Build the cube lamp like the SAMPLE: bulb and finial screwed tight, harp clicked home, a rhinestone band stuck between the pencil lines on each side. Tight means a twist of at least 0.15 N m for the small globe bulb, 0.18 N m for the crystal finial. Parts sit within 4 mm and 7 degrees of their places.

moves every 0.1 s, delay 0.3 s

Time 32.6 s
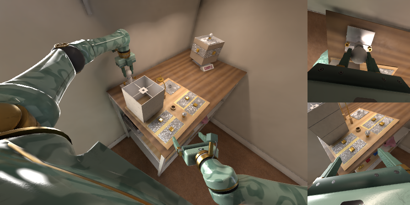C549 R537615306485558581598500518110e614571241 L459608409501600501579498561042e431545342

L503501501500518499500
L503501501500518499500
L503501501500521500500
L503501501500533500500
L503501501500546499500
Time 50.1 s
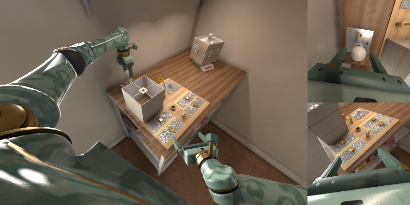C549 R537616306485558580598500518110e614571241 L459605409501600502561500421070e430547341

L544480480498517506500
L551486480498520508500
L553492481498523509500
L554495482497524509497
L553497482497524509500
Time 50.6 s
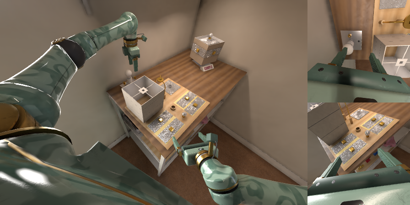C549 R537616306486558581598500518110e614571241 L472590402496600500546502411067e434541343

L552496483498523508500
L545497484498520507500
L536497487499515506500
L525498491499511504500
L516498494500507502500
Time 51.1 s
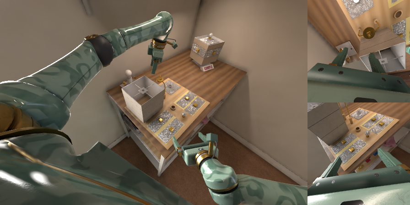C549 R537616306486558580598500517110e613571241 L501587393479598501504502400064e459539344

L508499497500503501500
L502499499500501500500
hold
hold
L497508500
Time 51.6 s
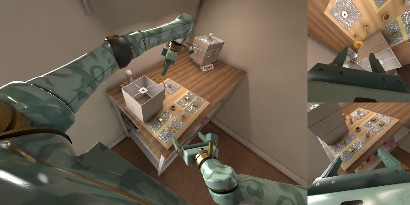C549 R537616306485558580598500518110e613571241 L514586389472596504485500401064e473538341

L495516500
L493522501500499499500
L493523501
L495520500
L496517500
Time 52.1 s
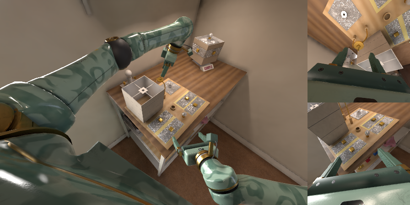C549 R537616306485558580598500518110e613571241 L513590389473596504485500401064e472540341

L496515500
L496514500500499500500
L496512500
L497509500
L499505500
